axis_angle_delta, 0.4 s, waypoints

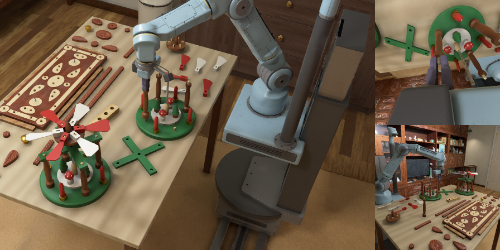R 442 397 185, 0 0 -100, 0 -100 0, 6. Base. Camera -42 1494 1163, 20 -69 -69, -93 -35 8

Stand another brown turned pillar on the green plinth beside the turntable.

position: 0.1 0.0 -0.6; gripper: 0.0
base: 0.0 0.0 0.0
